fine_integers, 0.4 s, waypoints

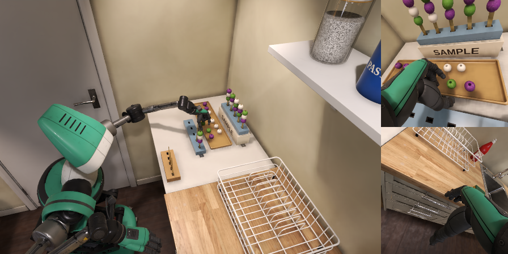R 401 -356 93, 0 0 -100, 100 0 0, 96, tips 15 -12 123, 21 106 124, 4 106 125, -13 107 122, -28 104 102. L 726 331 34, 22 -26 -94, -76 -65 1, 32, tips 15 -14 124, 15 -79 126, 6 -43 74, -10 -41 65, -21 -39 59. Base. Camera 541 -723 988, 7 74 -67, 100 -9 0
40060,-35561,9277,22236,22189,-13,9600,1493,-1203,12307,2112,10564,12424,394,10632,12533,-1255,10668,12163,-2816,10435,10223,72589,33143,3399,26822,-12383,4663,3174,1517,-1427,12422,1464,-7869,12570,628,-4332,7377,-1022,-4109,6495,-2132,-3906,5905,0,0,0

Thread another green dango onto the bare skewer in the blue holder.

40048,-35558,9272,22241,22192,-11,9600,1492,-1200,12307,2112,10562,12425,393,10631,12533,-1256,10666,12164,-2816,10434,10224,74023,34433,3231,27592,-11252,4834,3149,1494,-1408,12424,1467,-7872,12568,629,-4331,7401,-1022,-4003,6569,-2092,-3908,5933,-16,3,-1
